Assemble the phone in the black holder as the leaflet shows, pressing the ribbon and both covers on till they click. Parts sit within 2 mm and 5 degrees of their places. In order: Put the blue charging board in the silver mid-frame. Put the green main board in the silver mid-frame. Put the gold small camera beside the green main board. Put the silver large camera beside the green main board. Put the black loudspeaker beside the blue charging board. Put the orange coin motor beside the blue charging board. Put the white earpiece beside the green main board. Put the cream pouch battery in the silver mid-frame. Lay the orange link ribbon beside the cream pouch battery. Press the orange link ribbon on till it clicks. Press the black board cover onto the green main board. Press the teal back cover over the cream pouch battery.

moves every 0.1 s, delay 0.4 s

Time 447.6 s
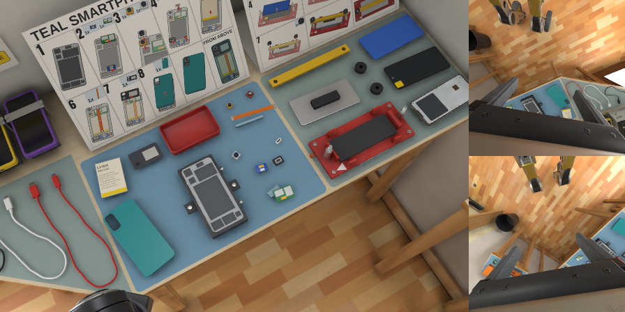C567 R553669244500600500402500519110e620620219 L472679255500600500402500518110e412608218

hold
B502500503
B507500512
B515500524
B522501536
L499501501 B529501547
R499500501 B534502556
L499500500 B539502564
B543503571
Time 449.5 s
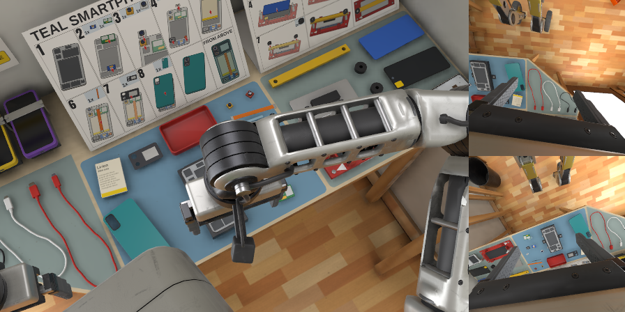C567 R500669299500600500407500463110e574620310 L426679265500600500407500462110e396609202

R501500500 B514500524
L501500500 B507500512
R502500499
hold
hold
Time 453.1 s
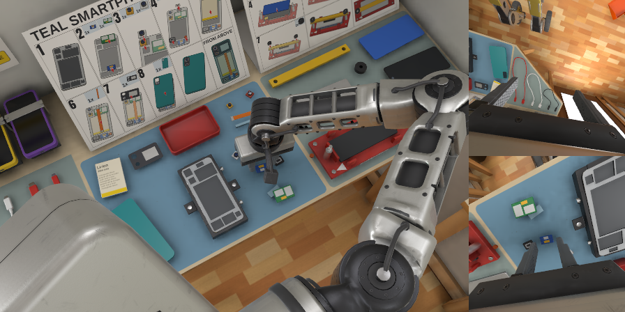C567 R518741346500600500405500468038e582655335 L410679263500600500416500446110e392608194

hold
R500501500
R500501500500501500485
hold
hold
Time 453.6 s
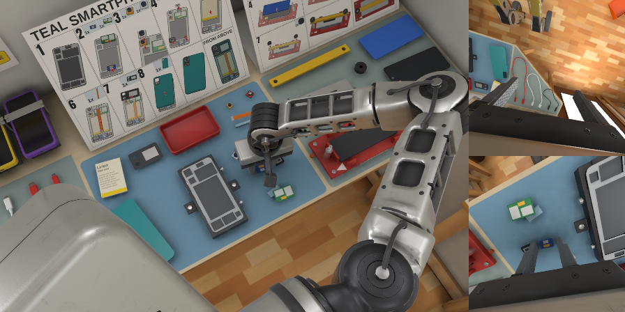C567 R518745346500600500405500469038e580656335 L410679263500600500416500446110e392608194

hold
hold
hold
R500501500
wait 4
R500495500
R500489500
R499483498500499500500
R496481493500498500500
R489485483500497500500
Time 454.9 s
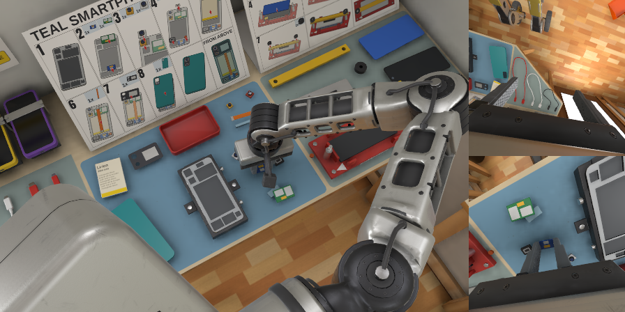C567 R518746346500600500405500470026e580656335 L410679263500600500416500446110e392608194

R483493472500495500500
R479498464500493500500e480499510
R477499460500493500500e475502511
R475499459500493500500e471504512
R477501460499493500500
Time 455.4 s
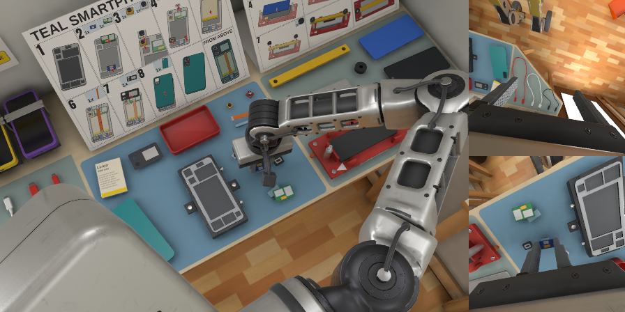C567 R516738343500600500405500467026e582654335 L410679263500600500416500446110e392608194

R481504469499494500500
R487505478500496500500
R493506488500498500500
R497505495
R500504499
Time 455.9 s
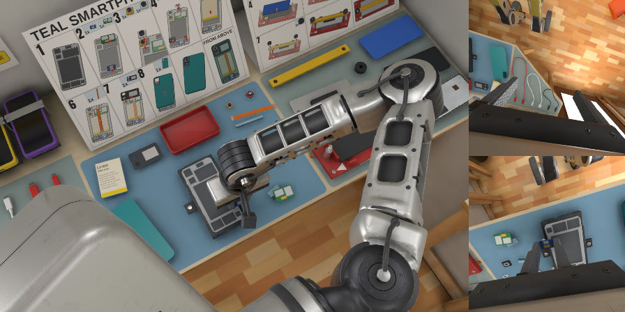C567 R504737322500600500410500456026e568656340 L410679263500600500416500446110e392609194

hold
R500500501
hold
hold
R500503500
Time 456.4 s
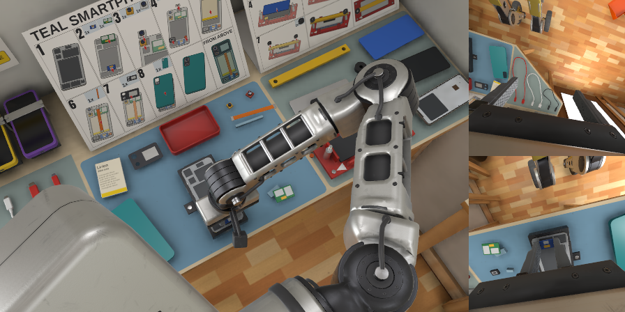C567 R500740316500600500412500452026e562658342 L410679263500600500416500446110e392609194

R500506500
R500506500
R500505500
hold
hold
hold
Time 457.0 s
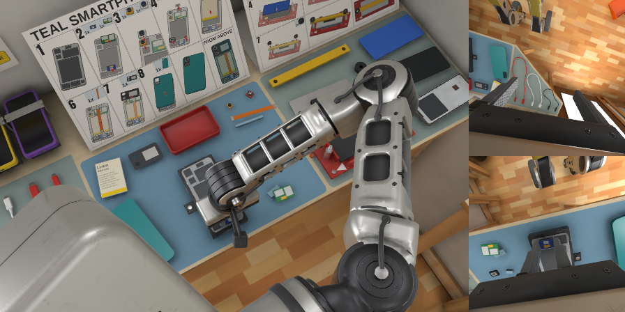C567 R500741316500600500412500452026e561659342 L410679263500600500416500446110e392609194

R500501500500500500510
R500501500500500500506
R499501499
hold
R500498499
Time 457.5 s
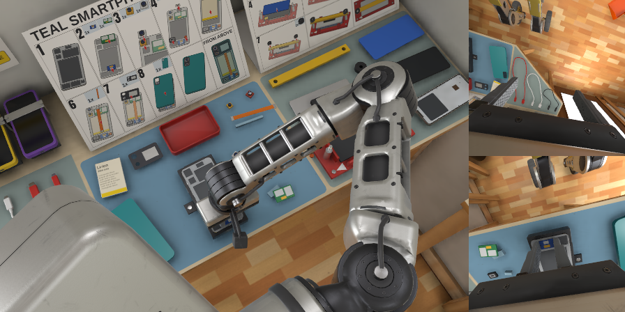C567 R500742316500600500412500452026e561659342 L410679263500600500416500446110e392609194

R500493499
R501488501
R505485503501500501500
R513488507503501503523
R523494511504502504500
R531498515506503506500
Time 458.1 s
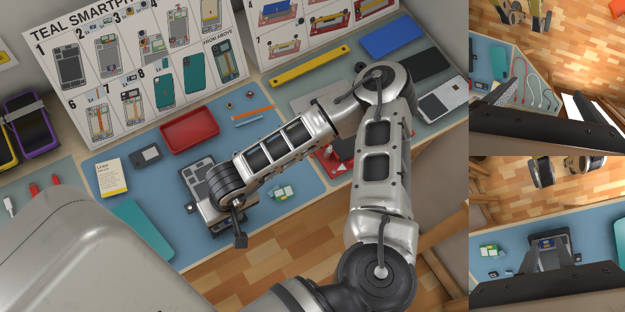C567 R500741316500600500412500452032e562659342 L410679263500600500416500446110e392609194

R536500518507504507500
R538500519507504507500
R538500519508504506500
R535502517507504506500
R529505515506503505500
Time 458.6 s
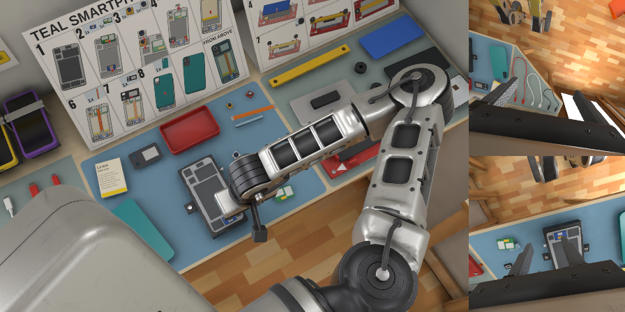C567 R511736321493599508411497455055e583656334 L410679263500600500416500446110e392609194

R520508511504502503500
R511508506
R504506502501500500500
R501503500
hold
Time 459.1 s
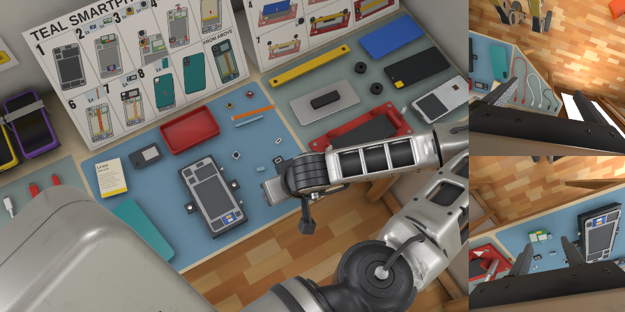C567 R528737330483597519409492460055e603654317 L410679263500600500416500446110e392609194

hold
hold
R499506501
R498512503
R498513503
R497510502
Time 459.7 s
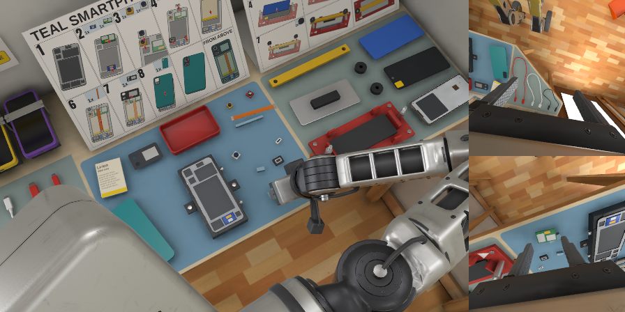C567 R531740331482596522409492460055e605654315 L410679263500600500416500446110e392609194

R498507501
R499505501
hold
hold
R500500500499500500484
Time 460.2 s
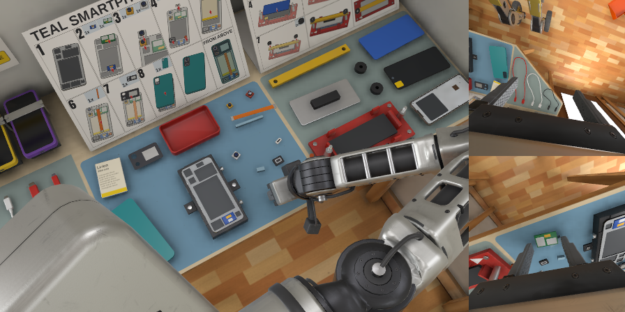C567 R530744332482596521408492461055e602655318 L410679263500600500416500446110e392609194

hold
hold
hold
hold
hold
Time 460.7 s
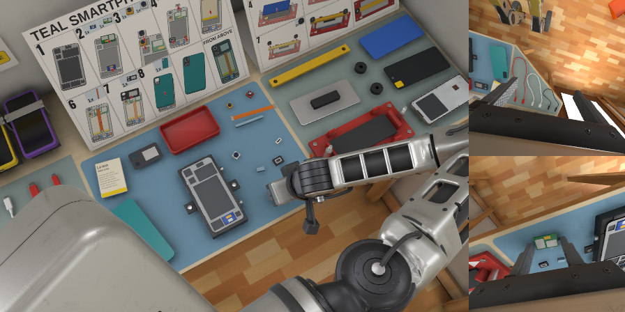C567 R530746332483596521408492460043e601656319 L410679263500600500416500446110e392609194

R500501501
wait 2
R500495500
R500489500
R499481500
R498478500
R490480502499500499500
R481486505498499498500
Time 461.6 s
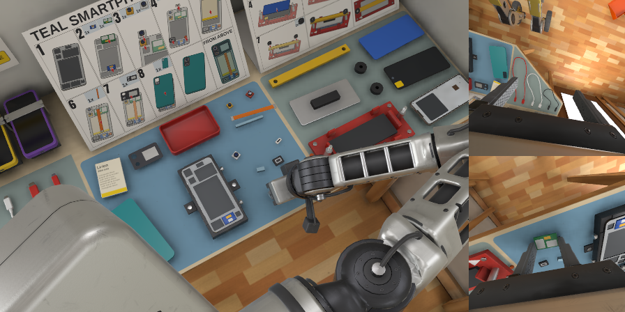C567 R529744333482596521409492460043e601656319 L410679263500600500416500446110e392609194

R469493509496498496500
R460499510494497495500
R456501511494497495500
R455500512494497495500
R455500512494496495500e443497528
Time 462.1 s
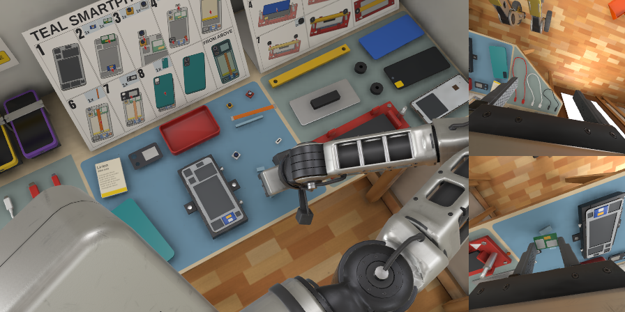C567 R524735334484597518409493460043e601654320 L410679263500600500416500446110e392609194

R455500511494496494500e445499522
R458500511495497495500e448500516
R464501509495498496500e457502510
R475504507497498497500
R486508504
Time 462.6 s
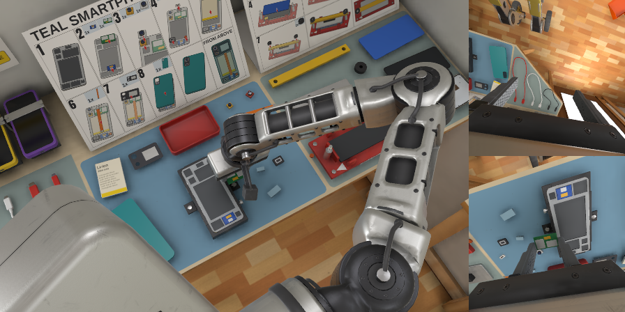C567 R500735340494600506411497455043e574655338 L410679263500600500416500446110e392609194

R495512501
R499509501500500500500
R500505500
R500502500
hold
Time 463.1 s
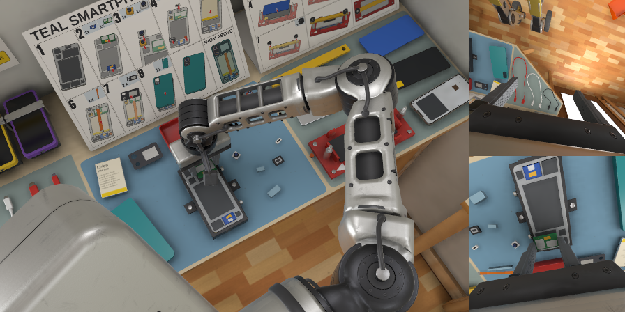C567 R486738344500600500412500452043e554656343 L410679263500600500416500446110e392608194

hold
R501503500
R501506499
R501507499
R500505500
hold
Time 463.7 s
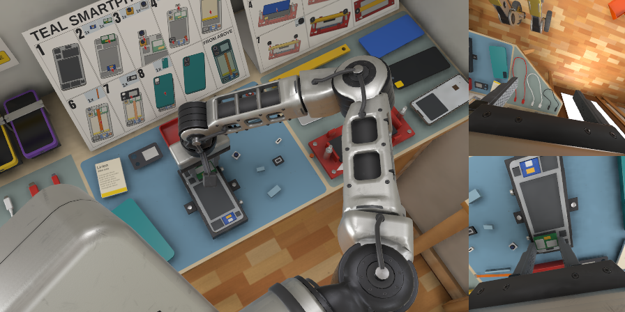C567 R486740344500600500412500452043e553658343 L410679263500600500416500446110e392608194

hold
hold
hold
R500501500500500500510
R500501500500500500506
hold
